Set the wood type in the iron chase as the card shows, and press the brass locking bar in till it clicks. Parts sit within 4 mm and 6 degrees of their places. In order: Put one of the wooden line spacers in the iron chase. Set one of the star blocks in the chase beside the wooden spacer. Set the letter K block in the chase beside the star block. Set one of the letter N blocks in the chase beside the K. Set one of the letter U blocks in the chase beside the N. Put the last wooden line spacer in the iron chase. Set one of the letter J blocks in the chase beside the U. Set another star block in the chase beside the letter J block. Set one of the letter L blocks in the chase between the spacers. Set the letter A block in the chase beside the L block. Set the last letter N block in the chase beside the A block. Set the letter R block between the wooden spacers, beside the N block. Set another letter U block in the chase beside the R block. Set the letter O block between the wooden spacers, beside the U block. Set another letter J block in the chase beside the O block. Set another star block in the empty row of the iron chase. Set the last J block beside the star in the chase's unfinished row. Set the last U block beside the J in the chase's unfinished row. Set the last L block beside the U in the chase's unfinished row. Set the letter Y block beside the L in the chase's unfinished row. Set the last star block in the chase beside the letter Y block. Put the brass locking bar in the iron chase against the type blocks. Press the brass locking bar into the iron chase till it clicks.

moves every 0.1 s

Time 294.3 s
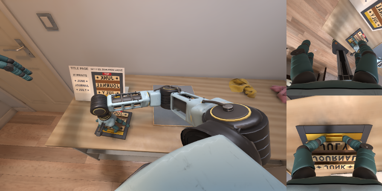C550 R452640311500600500401500516037t519473630i519527630m481592615r481408615e527590324 L387553310500600500581500559112t519566631i519434631m481434631r481566631e401512236 E464550

R501509499t500502502i500498501
Rt500502502i500497502
Rt500503502i500495502
Ri500494501
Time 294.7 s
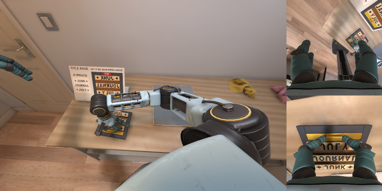C550 R451640311500600499401500517037t518474632i519526632m481592615r481408615e526590325 L386553310500600500581500559112t519566631i519434631m481434631r481566631e401512236 E464550

R502509500t500505501i500494500
Rt500505499i500493499
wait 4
R501502499501500500500
R501503499
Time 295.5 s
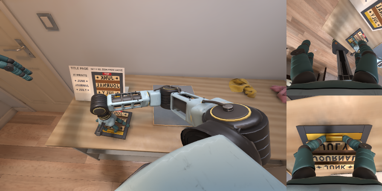C550 R452640311500600499401500517037t519474632i519527632m481592615r481408615e527590325 L386553310500600500581500559112t519566631i519434631m481434631r481566631e401512236 E464550

R501503498t500501499i500498499
R501502498502500499500i500498498
Rt500503498i500497497
R501501499i500496498
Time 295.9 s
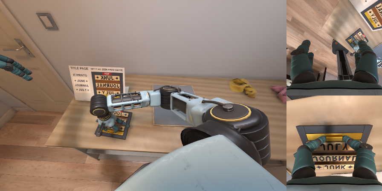C550 R452640311500600500401500517037t518474631i519527631m481592615r481408615e527590324 L387553310500600500581500559112t519566631i519434631m481434631r481566631e401511235 E464550

Rt500504499i500494499
R501500499i500493500
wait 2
Rt500505502i500493501
Rt500508502i500489501
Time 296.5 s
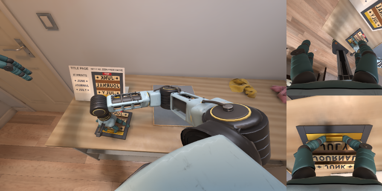C550 R452640311500600501401500517036t518474632i519527632m481592615r481408615e527590324 L387553310500600500581500559112t519566631i519434631m481434631r481566631e401511235 E464550

Rt500511501i500488500
Rt500513499i500484498
Rt501515496i500481495
Rt501515493
hold
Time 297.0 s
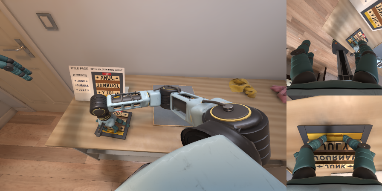C550 R452640311500600501401500516035t519476633i519527633m481592615r481408615e527590324 L387553310500600500581500559112t519566631i519434631m481434631r481566631e401511236 E464550

Rt500501498
R500503499500500500500t499503498
R501502499t499505498
Rt499510497
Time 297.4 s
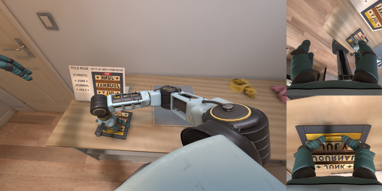C550 R452640311499600500401499516035t518473631i519525632m481592615r481408615e528590324 L387553310500600500581500559112t519566631i519434631m481434631r481566631e402511235 E464550

Rt499514496
Rt499517495
hold
R501501499
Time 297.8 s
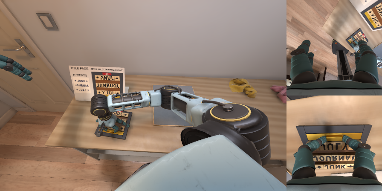C550 R452640311499600501401499517035t517475631i519526632m481592615r481408615e528590324 L387553310500600500581500559112t519566631i519434631m481434631r481566631e401511235 E464550

R501499499
R501498499
R501497499
hold
R500497499
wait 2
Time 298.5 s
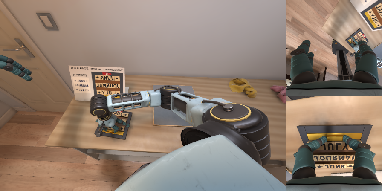C550 R452640310500600501401500517035t517476631i519527633m481592615r481408615e527590324 L387553309500600500581500559112t519566631i519434631m481434631r481566631e401511235 E464550

Rt500481500i500518500
Rt500466499i500521500
Rt500462498i500521500
Rt501480497i500518498
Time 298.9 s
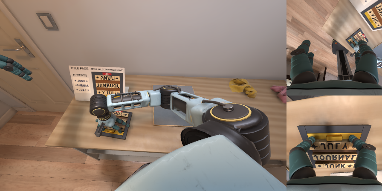C550 R452639311500600501401500516088t517442630i519546633m481592615r481408615e527589324 L387553310500600500581500559112t519566631i519434631m481434631r481566631e401511235 E464550

Rt501502500i500507498
Rt501510502i500501499
Rt501509502i500498499
hold
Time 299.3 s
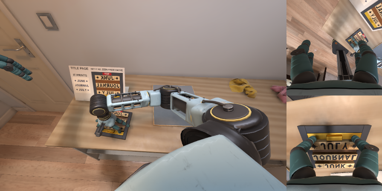C550 R452639311500600501401500516084t519449631i519549632m481592615r481408615e527589324 L387553310500600500581500559112t519566631i519434631m481434631r481566631e401511235 E464550

Rt500503500
hold
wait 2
R501490499
R501479500
